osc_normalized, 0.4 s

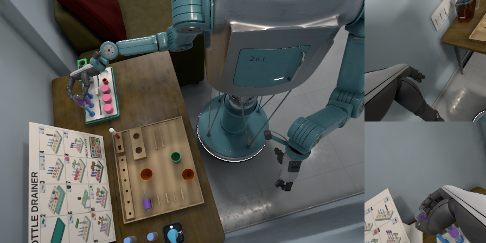R 136 -694 925, 95 -13 -30, -17 -98 -9, 21, tips 14 27 124, 24 62 125, 6 64 125. L 420 37 881, -28 0 -96, -96 0 28, 96, tips 15 12 123, 21 -106 124, 4 -106 125. Base. Camera 592 -231 1717, -39 -6 -92, 1 100 -7

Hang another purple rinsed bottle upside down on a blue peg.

[0.001, 0.000, -0.173, 0.000, 0.000, 0.000, 0.85, 0.000, 0.000, 0.000, 0.000, 0.000, 0.000, 0.000, 0.000, 0.000, 0.000, 0.000, 0.000, 0.000, 0.000, 0.000, -1.00, 0.000, 0.000, 0.000, 0.000, 0.000, 0.000, 0.000, 0.000, 0.000, 0.000, 0.000, 0.000]
